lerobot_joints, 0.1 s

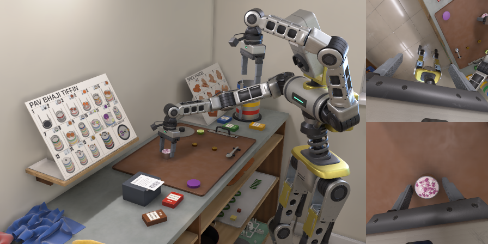R joints 65 25 -51 42 57 -82 -17, 624 -287 31, 14 7 -99, 44 -90 0, 70. L joints 158 13 -130 67 -26 106 -141, 389 109 507, 0 0 -100, 0 -100 0, 110. Torso joints 478. Base. Camera 1001 1452 928, -24 -89 -38, -97 26 0
{"right_j1.pos": 65.4, "right_j2.pos": 24.5, "right_j3.pos": -51.0, "right_j4.pos": 41.5, "right_j5.pos": 57.4, "right_j6.pos": -81.7, "right_j7.pos": -17.2, "right_grip.pos": 64, "left_j1.pos": 157.9, "left_j2.pos": 12.8, "left_j3.pos": -129.7, "left_j4.pos": 67.0, "left_j5.pos": -25.9, "left_j6.pos": 106.1, "left_j7.pos": -141.0, "left_grip.pos": 100, "t1.pos": 477.6, "forward.pos": 0.0, "left.pos": 0.0, "turn_left.pos": 0.0}

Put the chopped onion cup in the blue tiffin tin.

{"right_j1.pos": 65.1, "right_j2.pos": 24.4, "right_j3.pos": -51.0, "right_j4.pos": 41.3, "right_j5.pos": 57.3, "right_j6.pos": -81.2, "right_j7.pos": -17.4, "right_grip.pos": 64, "left_j1.pos": 158.0, "left_j2.pos": 12.8, "left_j3.pos": -129.7, "left_j4.pos": 67.0, "left_j5.pos": -25.9, "left_j6.pos": 106.1, "left_j7.pos": -141.0, "left_grip.pos": 100, "t1.pos": 477.6, "forward.pos": 0.0, "left.pos": 0.0, "turn_left.pos": 0.0}
